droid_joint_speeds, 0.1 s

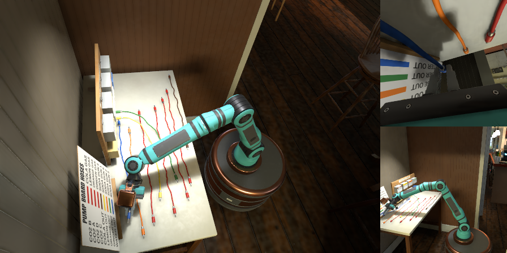R joints -9 24 88 62 54 -94, 933 292 64, 30 77 -57, -93 36 0, 14. Camera 907 649 1229, -28 -52 -81, -94 31 12

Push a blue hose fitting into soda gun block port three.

[0.00, 0.00, 0.00, 0.00, 0.00, 0.00, 1.00]
